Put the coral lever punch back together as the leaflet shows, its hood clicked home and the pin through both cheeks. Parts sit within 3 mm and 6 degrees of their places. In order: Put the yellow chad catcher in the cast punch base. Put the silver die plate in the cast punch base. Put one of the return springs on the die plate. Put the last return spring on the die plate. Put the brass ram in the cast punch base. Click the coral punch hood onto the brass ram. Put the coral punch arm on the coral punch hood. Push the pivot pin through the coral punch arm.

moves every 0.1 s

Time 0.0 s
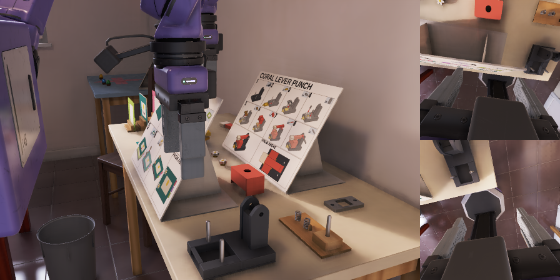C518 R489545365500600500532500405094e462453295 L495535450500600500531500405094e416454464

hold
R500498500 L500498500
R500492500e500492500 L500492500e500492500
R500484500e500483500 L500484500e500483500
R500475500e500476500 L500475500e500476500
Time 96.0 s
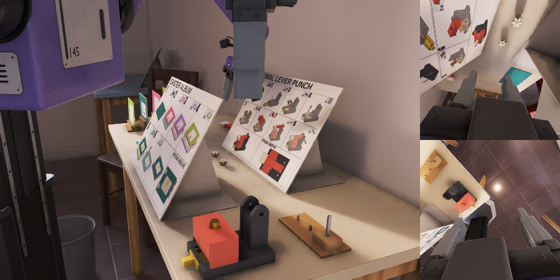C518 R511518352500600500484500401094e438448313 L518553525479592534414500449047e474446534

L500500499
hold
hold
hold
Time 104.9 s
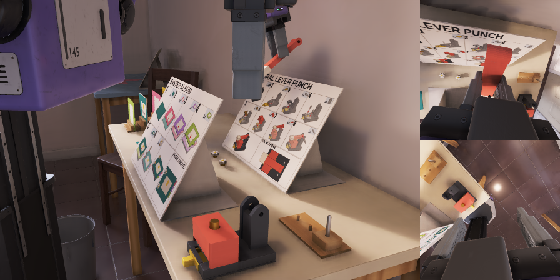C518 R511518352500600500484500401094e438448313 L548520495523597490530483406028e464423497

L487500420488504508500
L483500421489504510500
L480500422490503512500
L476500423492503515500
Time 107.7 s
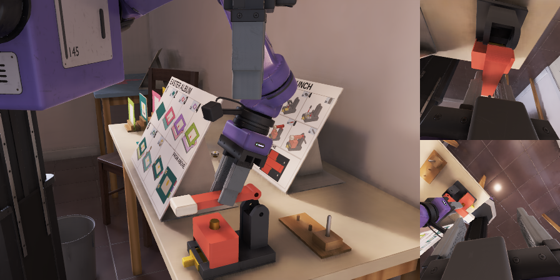C518 R511518351500600500484500401094e438448312 L504573392462592487535501406028e498468457

L503504500511499505500e502522491
L502504500509499503500e501517493
L501504500506500502500e501514495
L500504500e502510500
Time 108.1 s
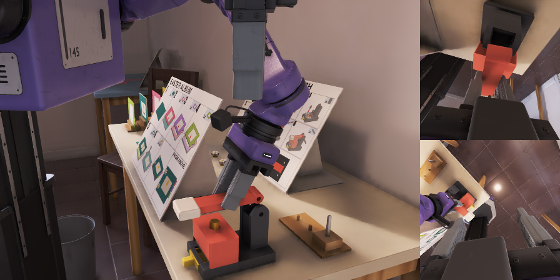C518 R511518351500600500484500401094e438448313 L505575392458591497536514408028e499474454

Le503507504
L500501499
L501500499e503505504
L501500498e502504504
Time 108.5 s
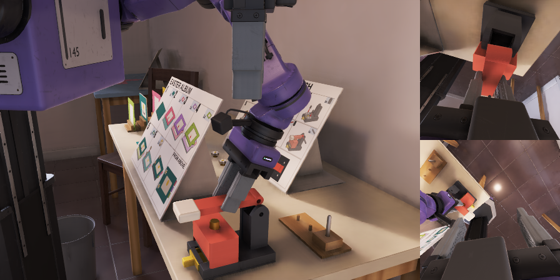C518 R511518352500600500484500401094e438448313 L505575391458591498535515408028e500477454

L501501499498500499500e503502504
L500503499496500499500e503500506
L500505500494500498500e504498509
L500506500493500498500e505499509
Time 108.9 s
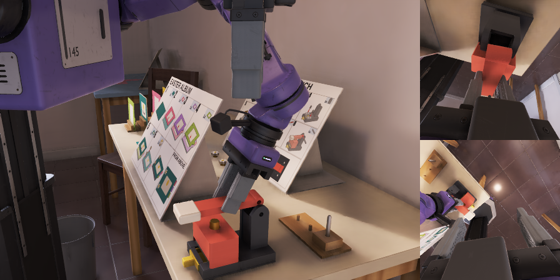C518 R510518352500600500484500401094e438448313 L505576391459591495536511407028e501477457

L500506501493500497500e505497512
L500505501494500497500
L499507501495501498500
L499508501496500499500
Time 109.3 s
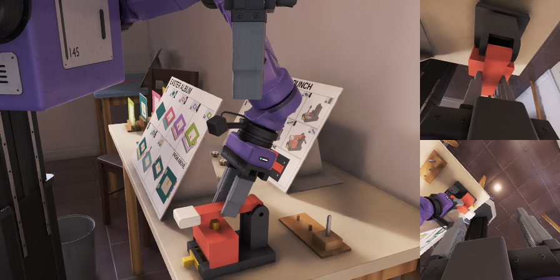C518 R511518351500600500484500401094e438448313 L505579392462592488536503407028e502477460

L500509501
L500508501
hold
hold
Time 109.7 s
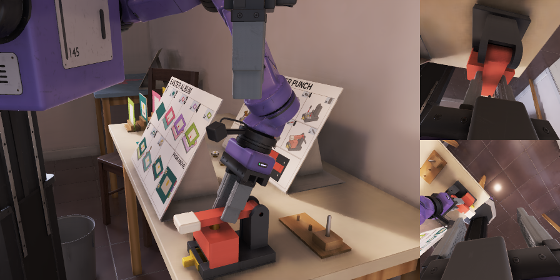C518 R511518351500600500484500401094e438448312 L505582392462591486536500407028e503478461

hold
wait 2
L500500500500500500515
L500500500500500500509
hold
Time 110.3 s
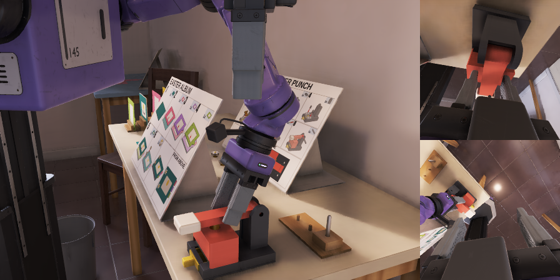C518 R511518351500600500484500401094e438448313 L505582392462592486536500407039e503478460

hold
L500495500
L499485500
L499477500
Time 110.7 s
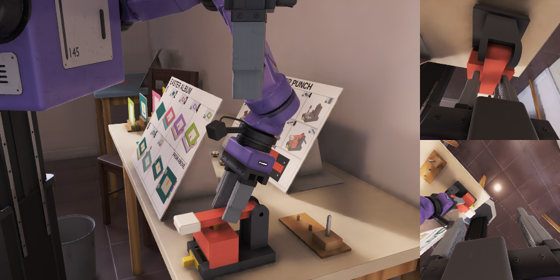C518 R511518351500600500484500401094e438448313 L505580392462592486536500407037e503477461

L499476500
L500482500
hold
L500497500
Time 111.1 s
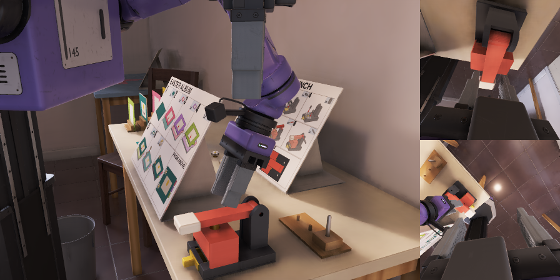C518 R510518351500600500484500401094e438448313 L505573392462592486536500407037e502472462

hold
hold
hold
R505500506500500500460 L502491505
R511502514500501499460 L507482511500501500500
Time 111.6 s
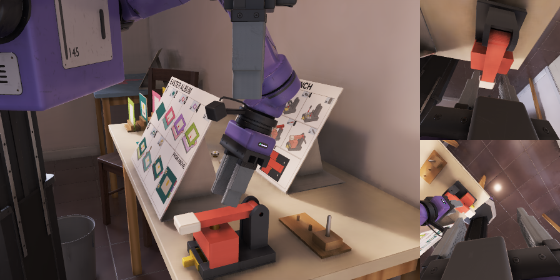C518 R511518352500600500484500401092e438448313 L505572392462591486536500407037e502471462

R521514525498504498460 L517476526
R529528534497508496461 L525477541
R534540540496511495500e546497533 L531481554e506485544
R536545541496513493500e548502537 L531484560e505488548
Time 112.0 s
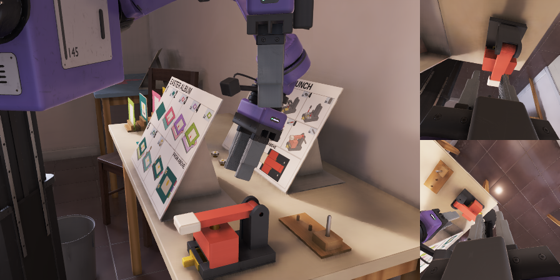C518 R520526362503600496476497403022e450445322 L513564404462592486535500406037e503465473

R536547541496514492500e547505542 L526487564e502488550
R535547540496515491500e545507547 L519488566e498486550
R534547540497516490500e543511551 L507489567e493484552
R535547540497516489500e541516554 L496489568
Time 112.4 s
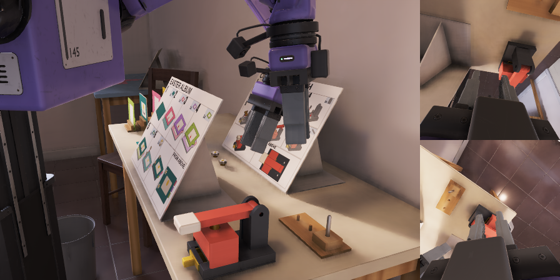C518 R533543376511599490458495409022e468447338 L521560427462592485535500406037e504460491

R535547540497515489500e538521556 L483489567
R535547541497514489500e534527557 L473489564
R534548540498513490500 L464490558
R533548538499511491500 L458491553
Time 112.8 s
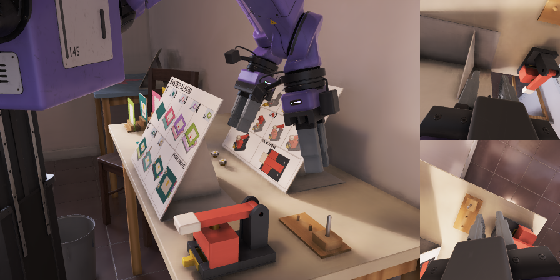C518 R546560390519597483442497418022e481457358 L513556450463592485535499406037e496453511

R529544533499508493500 L458492545
R523539528 L462493538
R515532518500502497500 L471495527
R509524510 L479497519e483496519
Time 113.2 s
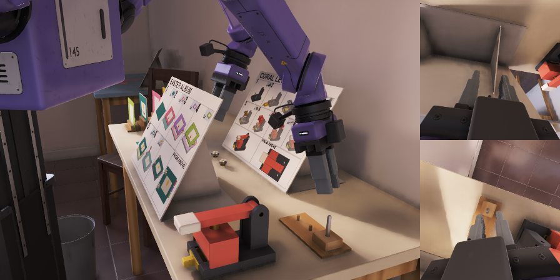C518 R554574400523595480436499423022e487471371 L500553464463592485535499406037e485447524

R505514503 L488498510
hold
hold
hold
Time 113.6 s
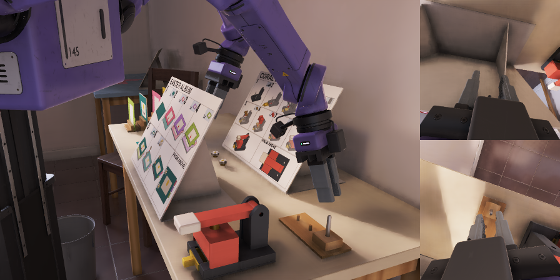C518 R555578401524595480436500423022e488474373 L497553467462591486535500406037e483447526

hold
R503508497e502509497
R505516495e503516497
R505521495
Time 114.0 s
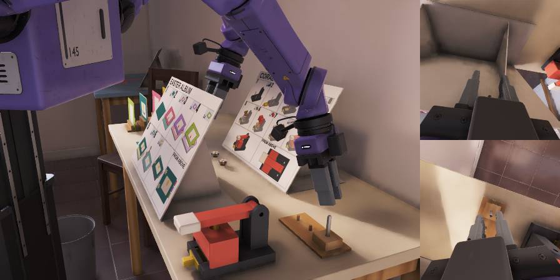C518 R556580400524595480436500423022e488477372 L497553467462591486535500406037e483447526

R504520497
R502517499
R501514500
hold
